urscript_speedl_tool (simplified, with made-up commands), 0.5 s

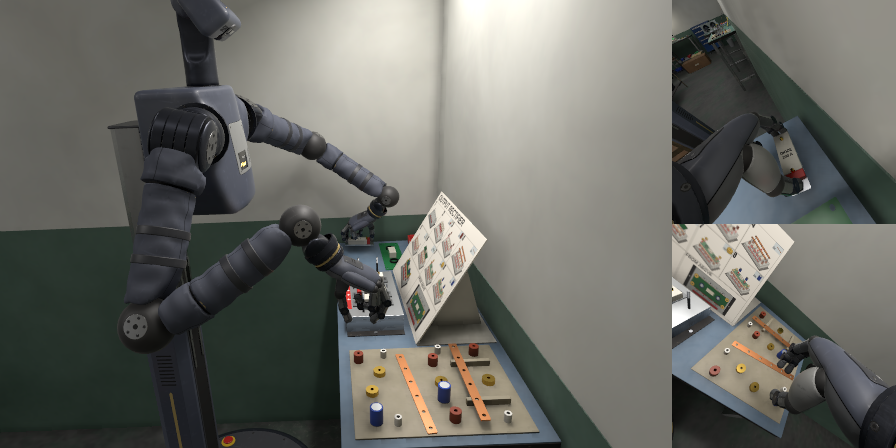R 31 445 759, 0 100 0, 100 0 7, 33, tips 15 23 125, 24 71 125, 6 70 125, -10 40 66, -21 39 59. L 65 585 1551, 3 95 32, 100 0 -9, 74, tips 15 -4 125, 23 -94 126, 6 -94 125, -10 -40 61, -21 -40 55. Base. Camera 1475, -1 32 95, 100 4 0

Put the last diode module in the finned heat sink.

right: speedl(in_tool([0.000, 0.000, 0.000, 0.00, 0.00, 0.00]), a=5)
right: rq_move(167)
right: set_thumb([0.000, 0.000, 0.000])
right: set_index([0.000, 0.000, 0.000])
right: set_middle([0.000, 0.000, 0.000])
right: set_ring([0.000, 0.000, 0.000])
right: set_little([0.000, 0.000, 0.000])
left: speedl(in_tool([-0.204, -0.051, -0.132, 0.17, 0.00, -0.54]), a=5)
left: rq_move(96)
left: set_thumb([0.000, 0.000, 0.000])
left: set_index([0.000, 0.000, 0.000])
left: set_middle([0.000, 0.000, 0.000])
left: set_ring([0.000, -0.002, -0.006])
left: set_little([-0.001, 0.000, -0.005])
set_base([0.000, 0.000, 0.000])
